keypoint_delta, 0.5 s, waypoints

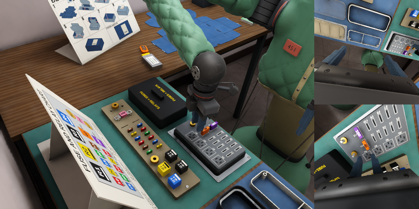R 146 599 568, 0 100 0, 34 0 -94, 25. L 355 407 329, 0 100 0, -62 0 79, 110. Camera 686, 2 68 74, 100 -3 0

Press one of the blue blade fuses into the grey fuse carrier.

R417488483536500498465500503 L500500500500501499500501499
